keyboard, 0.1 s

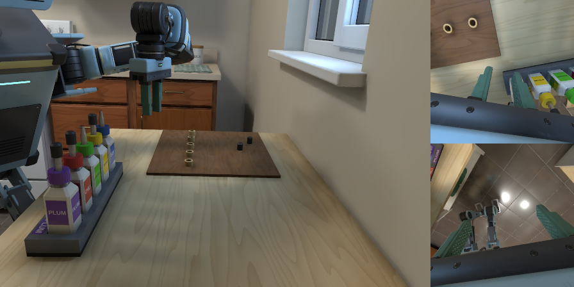R -540 112 454, 0 100 0, -60 0 -80, 110. L -148 190 809, 0 100 0, -38 0 -93, 34. Base. Camera 1153, 1 32 95, 100 -4 0

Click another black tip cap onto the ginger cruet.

L> d19 f10 w17 q2
